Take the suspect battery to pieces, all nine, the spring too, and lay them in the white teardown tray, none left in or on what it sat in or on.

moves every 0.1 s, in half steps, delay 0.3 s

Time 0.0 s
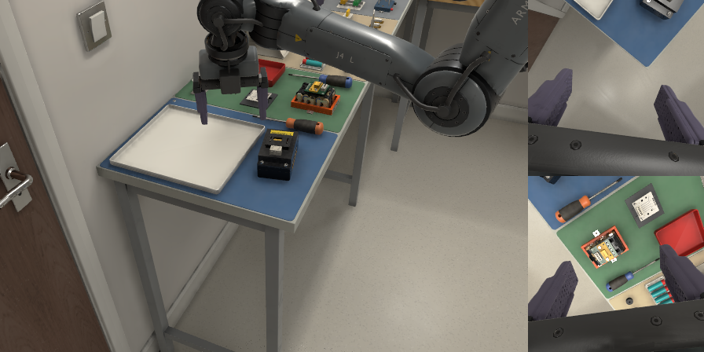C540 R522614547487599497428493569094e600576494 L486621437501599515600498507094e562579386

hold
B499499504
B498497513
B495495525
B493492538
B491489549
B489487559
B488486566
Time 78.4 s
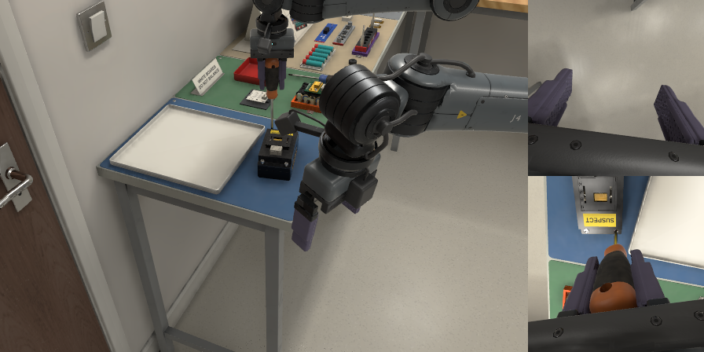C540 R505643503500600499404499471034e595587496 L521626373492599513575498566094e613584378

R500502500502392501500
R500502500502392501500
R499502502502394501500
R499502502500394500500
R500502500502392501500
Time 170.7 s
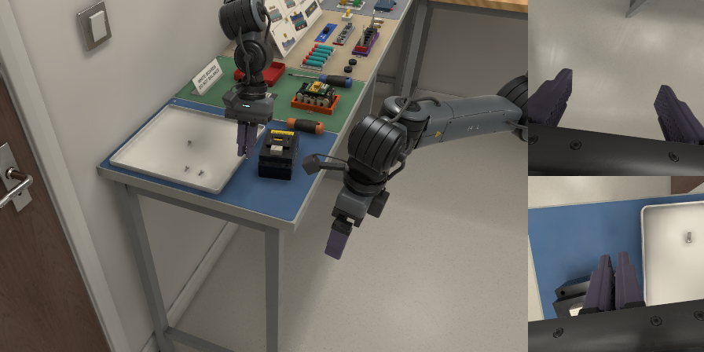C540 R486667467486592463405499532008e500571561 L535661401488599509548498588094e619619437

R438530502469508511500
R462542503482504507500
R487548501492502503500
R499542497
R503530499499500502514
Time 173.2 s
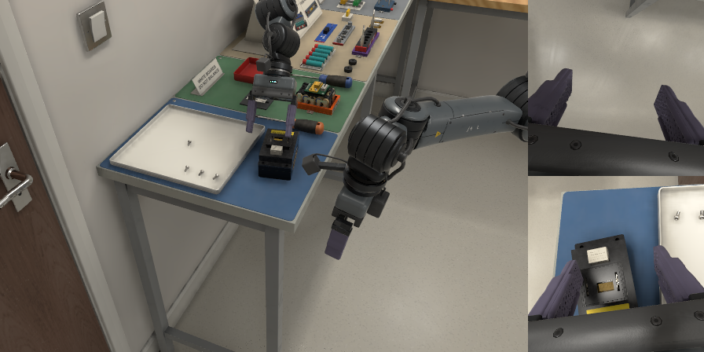C540 R508664485485577437403500522094e511568592 L535661401488599509548498588094e619619437

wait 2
R500500500
R500504500
R499522493
R497540488500498500500
R499544487
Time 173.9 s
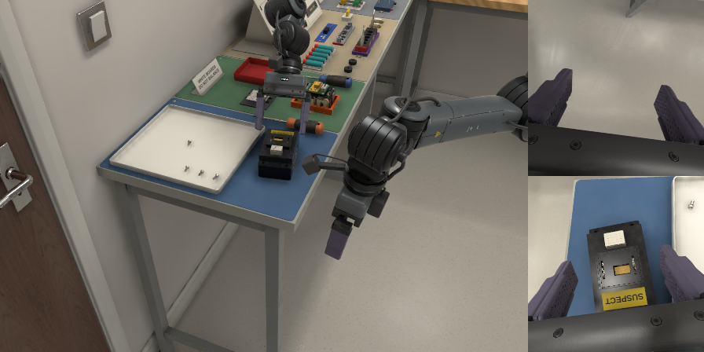C540 R509664486486576437402500521094e512568593 L535661401488599509548498588094e619619437

R500540494
R501524498
hold
hold
R499500502500500500460
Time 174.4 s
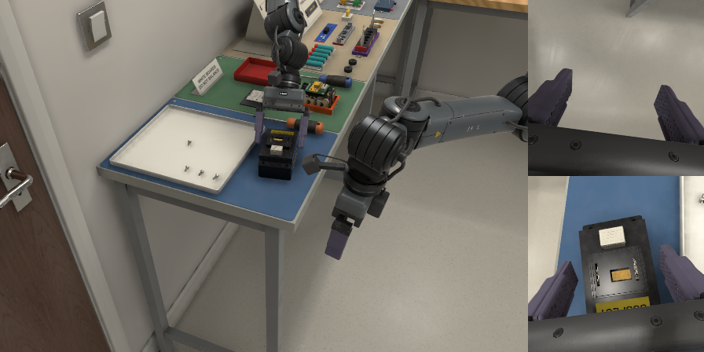C540 R509674484487576437402500520094e512574588 L535661401488599509548498588094e619619437

R500500500500500500460
R500500500500500500460
hold
R500500500500500500460
R500500500500500500490
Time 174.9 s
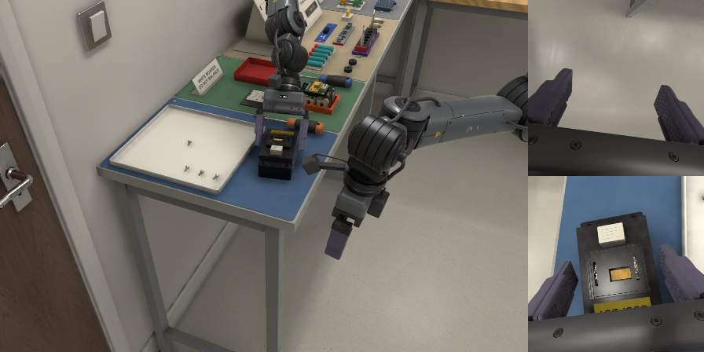C540 R509674484487576437402500520079e512574588 L535661401488599509548498588094e619619437

R500496500500500500490
R500478500500500500490
R500458500
R499452502
R498458499e493472510
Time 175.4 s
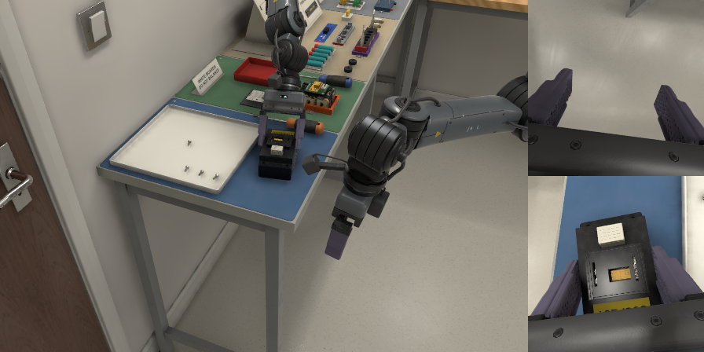C540 R509673484487576437402500520077e512573589 L535661401488599509548498588094e619619437

R501476498
hold
R500498500
hold
hold
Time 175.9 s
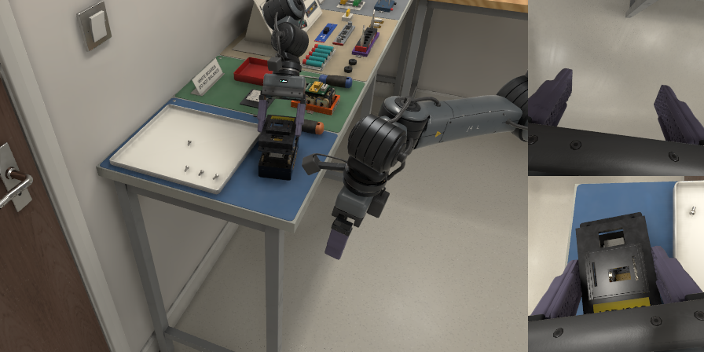C540 R509663484487576437402500520077e511568591 L535661401488599509548498588094e619619437

hold
R483488510
R458478522500502500500
R432486537501506498500
R413504548501508498500
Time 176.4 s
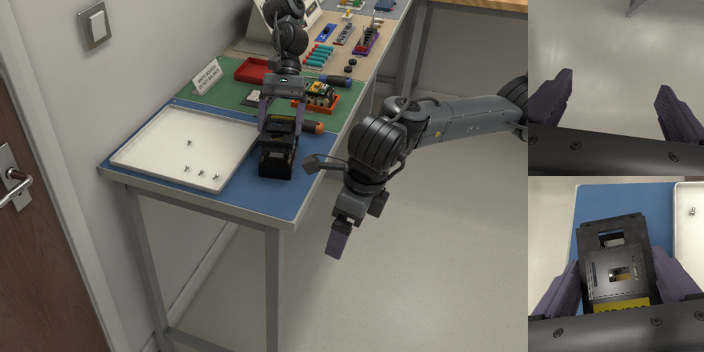C540 R507662484487576437402500520077e511566592 L535661401488599509548498588094e619619437

R405512551500508500500
R405516551499508502500
R405516551499510502500
R404514553500510500500
R404514553500510500500
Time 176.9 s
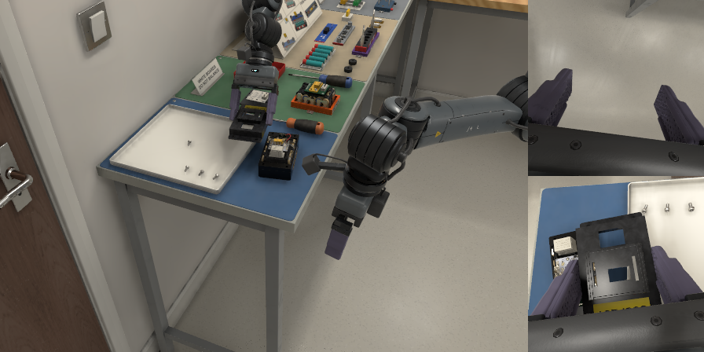C540 R487662495484577438403500526077e512561597 L535661401488599509548498588094e619619437

R405514551500510500500
R405516549502508501500
R405518549502508501500
R413526548500508500500
R424536542500508500500
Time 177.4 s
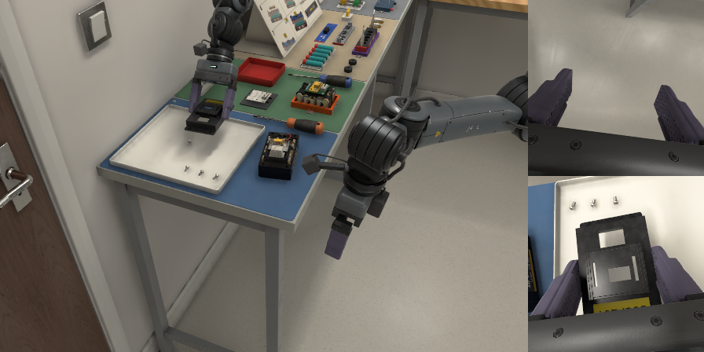C540 R458667511478577440406500535077e511562595 L535661401488599509548498588094e619619437

R456548523
R486554507
R501546503e496524474
R502528501499502502517
R498512499
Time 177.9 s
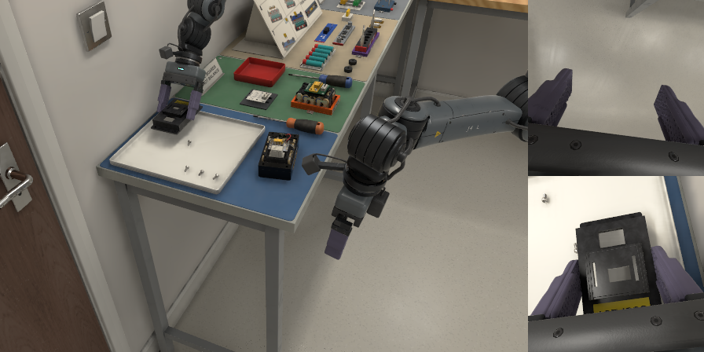C540 R442676520475577441408501539077e509570586 L535661401488599509548498588094e619619437

hold
hold
hold
hold
hold
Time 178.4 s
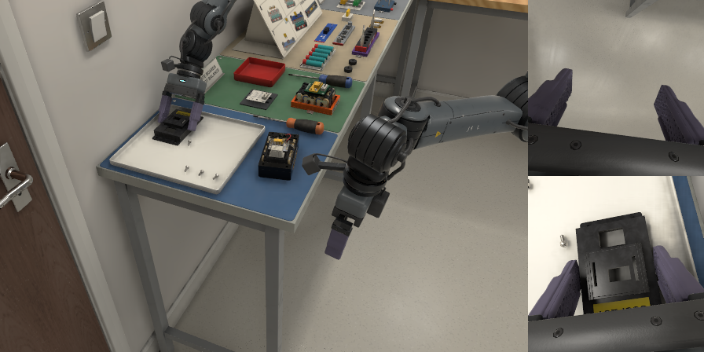C540 R442682520474576441408500540094e508573583 L535661401488599509548498588094e619619437

hold
R500476500500498500500
R503448499
R509424495502496501500
R523418486501494498460
R549442466500492500460
R576474449500492500460
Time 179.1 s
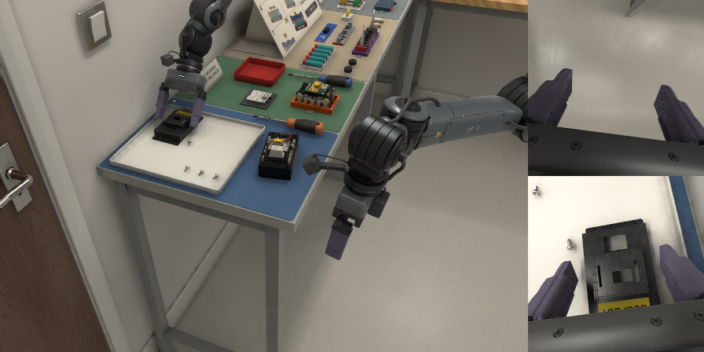C540 R443672519475576441408500539094e509566589 L535661401488599509548498588094e619619437

R588494440500492500500
R588498441498492499500
R587500443499494497500
R587502443501494498500
R588500440500492500500
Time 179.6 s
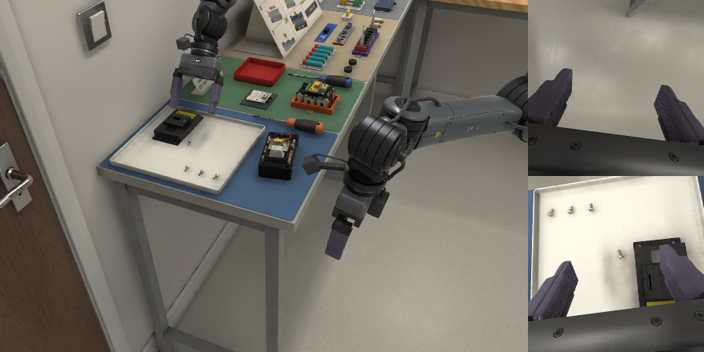C540 R460663508479576439405499532094e511560595 L535661401488599509548498588094e619619437

R588500440500492500460
R588502441500494500472e491512481
R587502443500494500500
R585500442498492499500
R583502446500492500500
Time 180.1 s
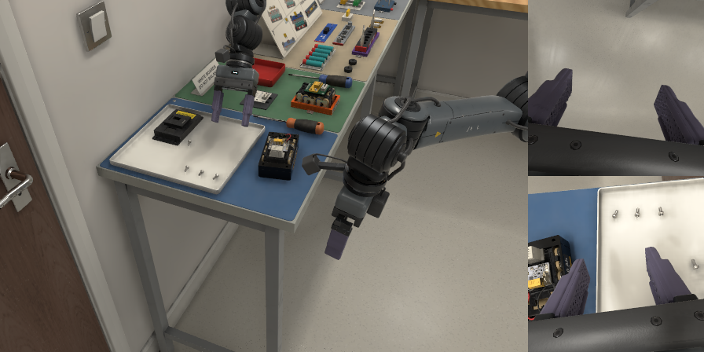C540 R487664490483577438403500526053e510564592 L535661401488599509548498588094e619619437

R566500456
R546500469500498500500
R524500484
R506500496500498500500
hold
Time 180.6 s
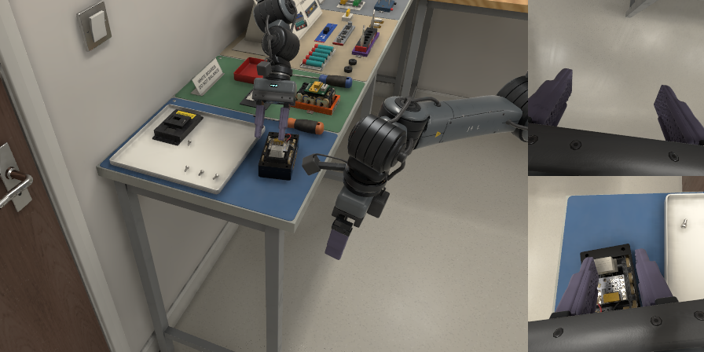C540 R506664477486577437402500521044e509570586 L535661401488599509548498588094e619619437

hold
hold
hold
hold
hold
hold
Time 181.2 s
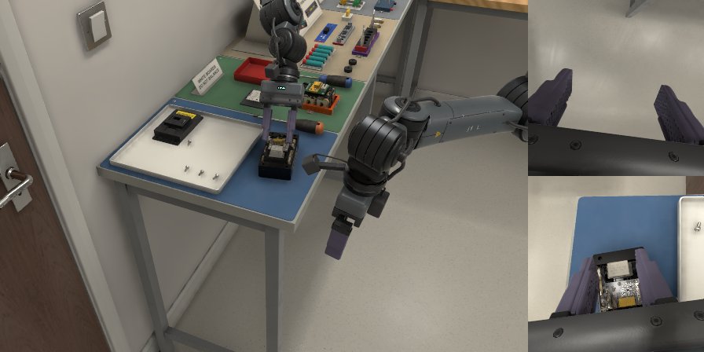C540 R507664476487577437402500520044e508571585 L535661401488599509548498588094e619619437

R499512497
R499526493
R499530491
R499526493
hold
R500504500
hold
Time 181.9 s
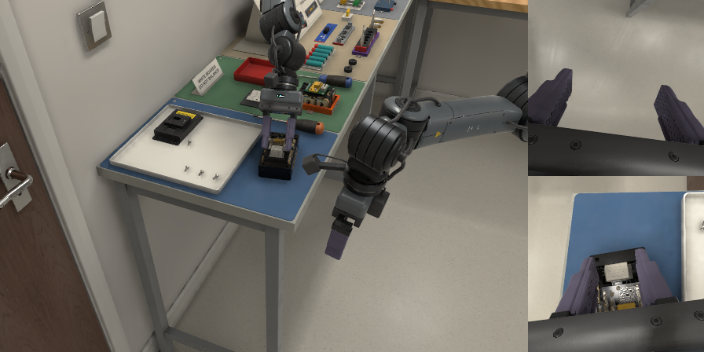C540 R507669475487577437402500520044e508574582 L535661401488599509548498588094e619619437

R500500500500500500460
R500500500500500500460
R500500500500500500460
hold
R500500500500500500461
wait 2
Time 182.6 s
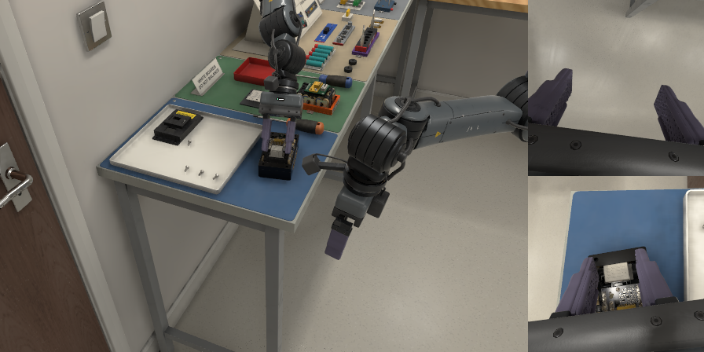C540 R507670475487577437402500520025e509574582 L535661401488599509548498588094e619619437

hold
R500490500
R500472500
R500460500
R499460502
R498470499
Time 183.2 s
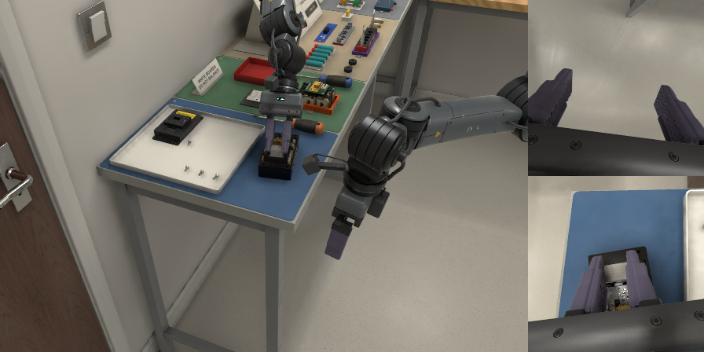C540 R507667474487577437402500520025e508573583 L535661401488599509548498588094e619619437

hold
R503498499
hold
hold
hold
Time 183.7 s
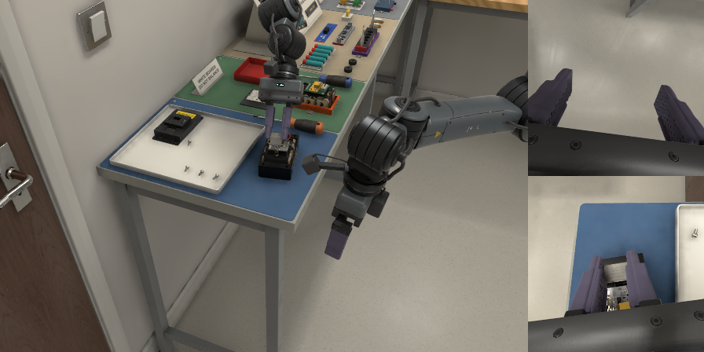C540 R507661475487577437402500520025e508570585 L535661401488599509548498588094e619619437

R477494503500502500500
R451490508500506500500
R424502511500510500500
R406520512500516500500
R401530513500518500500
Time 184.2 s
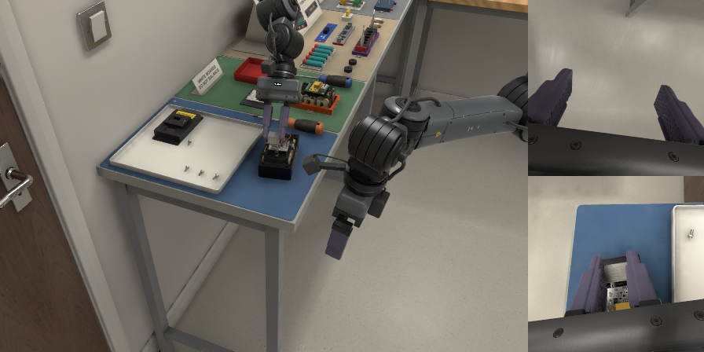C540 R502660475486577437402500522025e508569586 L535661401488599509548498588094e619619437

R402534515500518500500
R412542513500516500500e492512473
R428552511500512500500
R461554505499508502500
R490552502
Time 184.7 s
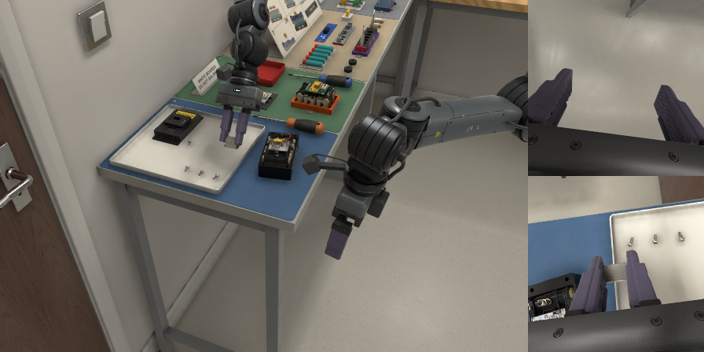C540 R476668479477577440407501537025e506571581 L535661401488599509548498588094e619619437

R502540501
R502526501500500500519
R500512500
hold
hold
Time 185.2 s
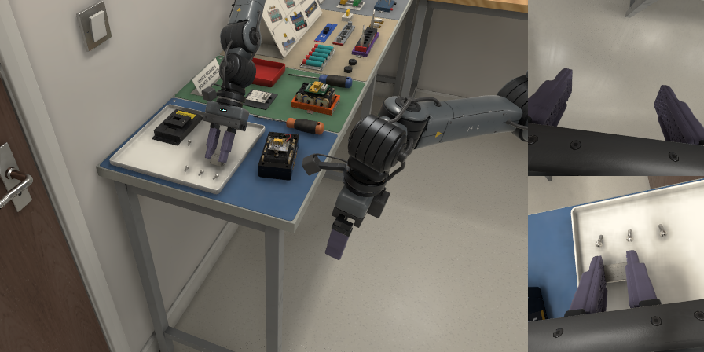C540 R471680480474576441408500540025e507577575 L535661401488599509548498588094e619619437

hold
hold
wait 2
R500480500
R502458501500498500500
R504436500500494500500
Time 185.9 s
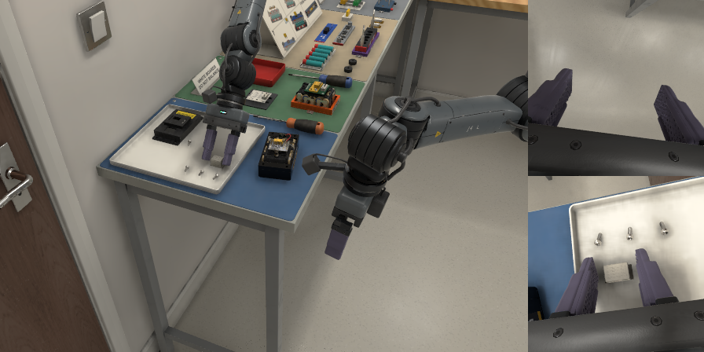C540 R471681480474576441408500540044e507577575 L535661401488599509548498588094e619619437

R518426499500492500478
R546440493500490500500
R576468491501488498500
R590488488501488498500
R593498489500488500500
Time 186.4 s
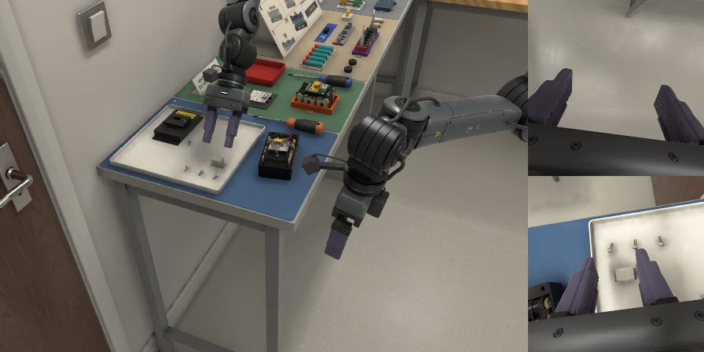C540 R478664479478576439406500534044e506569583 L535661401488599509548498588094e619619437

R593500489500486500500
R587502489498488499500
R567502489498490499500
R546502493500494500500
R522500499
